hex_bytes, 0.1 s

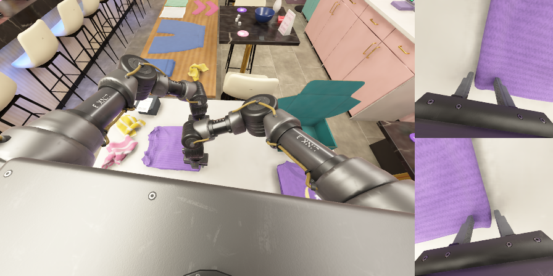R -52 714 217, 0 100 0, 100 0 -10, 46. L -45 712 433, 0 100 0, -100 0 4, 46. Base. Head 8 62. Camera 746, 0 88 47, 100 0 0

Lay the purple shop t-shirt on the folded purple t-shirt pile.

7FD7FE8258008008009557FB802829800800800957800800800800800
